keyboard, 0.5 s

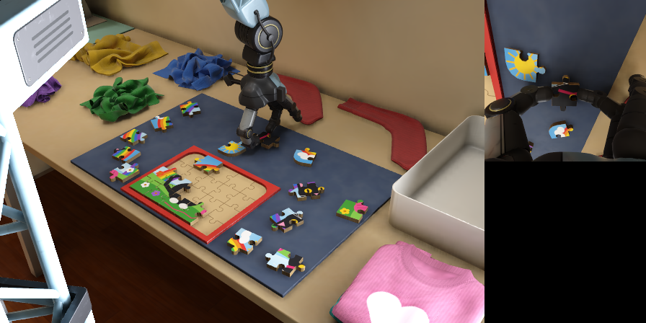R 19 734 1179, 1 100 1, 59 -2 81, 41, tips 0 -33 158, 30 116 164, 0 31 160, -30 117 163. Camera 1520, -2 56 83, 100 4 0

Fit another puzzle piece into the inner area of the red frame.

> a41 r25 s52 e26 x15 index 0 -1 1 ring 0 -1 1
